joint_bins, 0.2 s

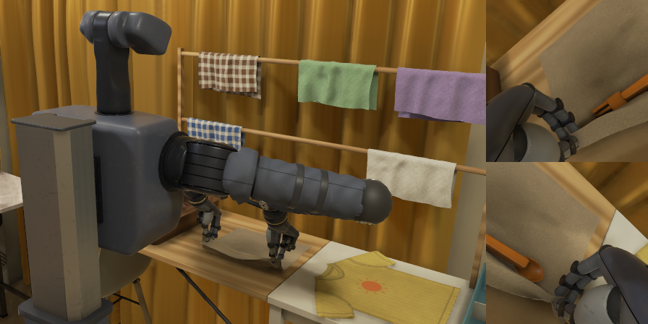R joints 69 64 -97 128 38 -69 80, 420 -234 45, -17 1 -99, 98 -6 -17, 0, tips 15 43 122, 23 57 124, 6 56 124, -10 43 56, -22 42 51. L joints 62 21 -88 112 36 -90 86, 437 -4 45, -17 1 -99, -98 6 17, 0, tips 16 -43 122, 24 -58 125, 6 -57 124, -10 -43 56, -22 -42 51. Torso joints 701. Base. Camera -715 -689 680, 86 43 -28, 46 -89 4

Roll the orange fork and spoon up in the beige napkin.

133 124 131 117 149 127 115 0 128 128 128 128 128 128 128 128 128 128 128 128 128 128 128 131 126 135 115 145 131 117 2 128 128 128 128 128 128 128 128 128 128 128 128 128 128 128 128 128 128 128
